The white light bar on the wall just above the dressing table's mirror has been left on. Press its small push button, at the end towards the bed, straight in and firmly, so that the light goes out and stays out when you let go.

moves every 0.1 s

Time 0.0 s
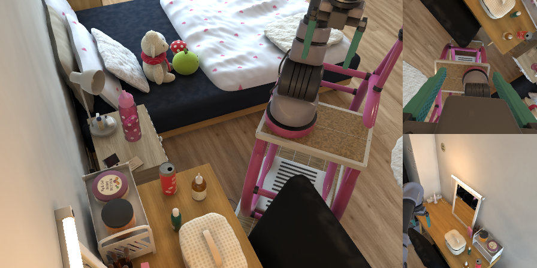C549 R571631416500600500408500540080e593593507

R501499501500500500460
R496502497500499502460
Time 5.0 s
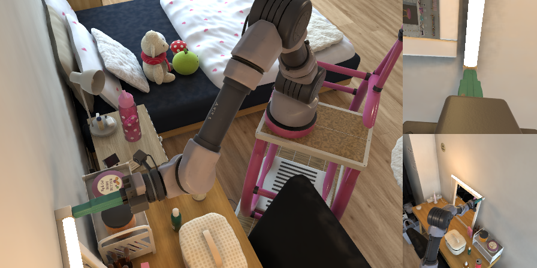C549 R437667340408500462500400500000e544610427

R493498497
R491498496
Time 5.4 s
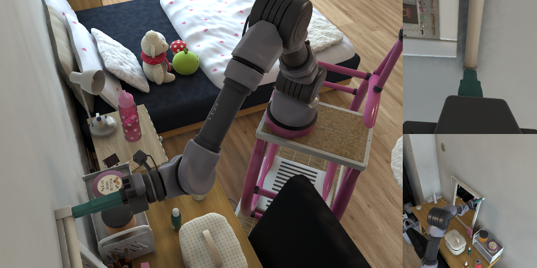C549 R437667340407500462500400500000e544610427

hold
R500498500
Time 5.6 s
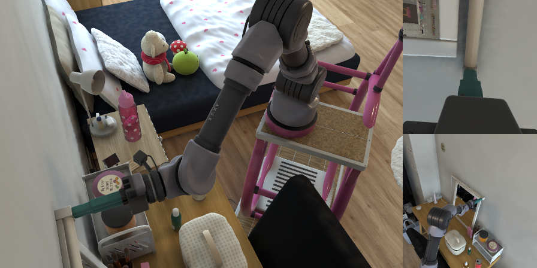C549 R437667340407500463500400500000e544610427

R512498505500499500540
R527498511500499500540
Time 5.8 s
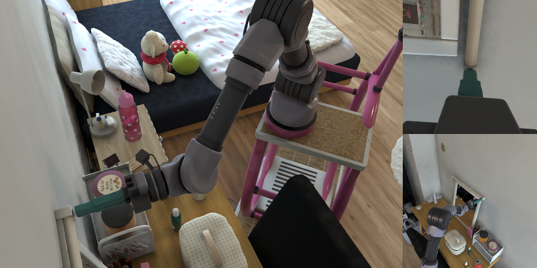C549 R440667342407500462500400500000e545609427

R538498515500499500540
R544499518500500500540
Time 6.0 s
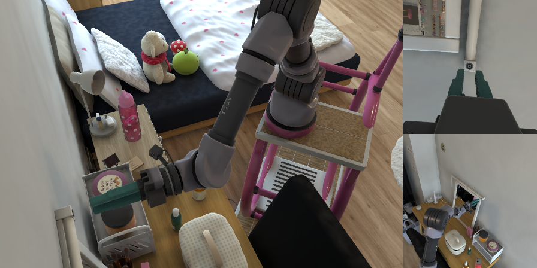C549 R448667345408500462500400500034e549606430

R545499519500500500540
R539498516500500500540
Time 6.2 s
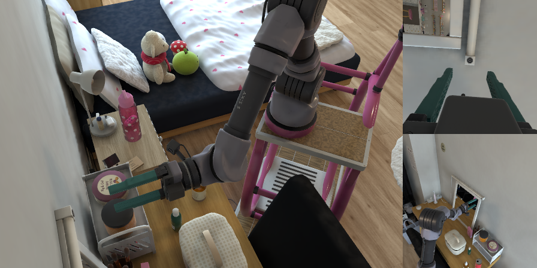C549 R458667349408500461500400500074e554603434

R529498513
R519499509
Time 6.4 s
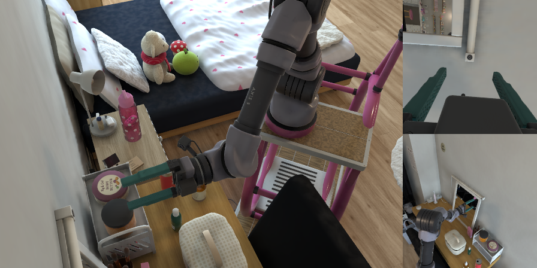C549 R463667351408500461500400500080e557601436

R512499505
R506499502
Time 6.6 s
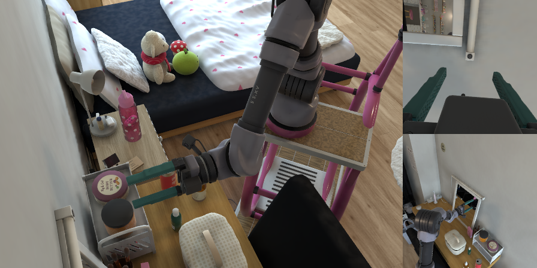C549 R465667352408500461500400500080e558600437

R503499502
hold
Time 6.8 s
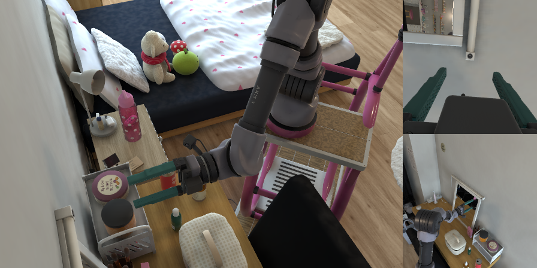C549 R465667352408500462500400500080e558600437

hold
hold
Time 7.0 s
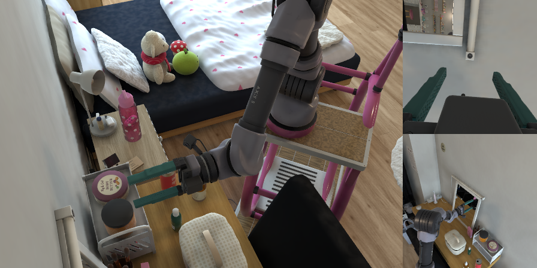C549 R465667352408500462500400500080e559600437

hold
hold
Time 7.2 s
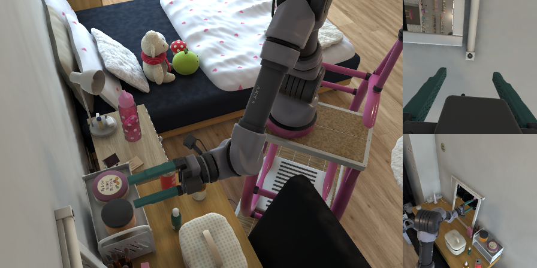C549 R465667352408500462500400500080e559600437

hold
hold
